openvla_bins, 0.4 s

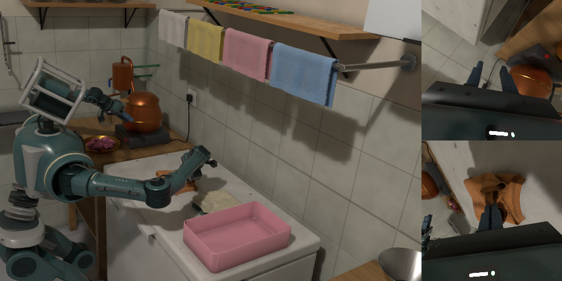R -112 149 1847, -36 45 82, 33 88 -34, 3. L -402 -102 2126, 64 51 58, -67 -1 74, 38. Base. Camera 927, 8 -92 -39

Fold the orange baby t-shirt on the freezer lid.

128 147 131 138 126 136 0 128 128 128 128 128 128 89 128 128 128
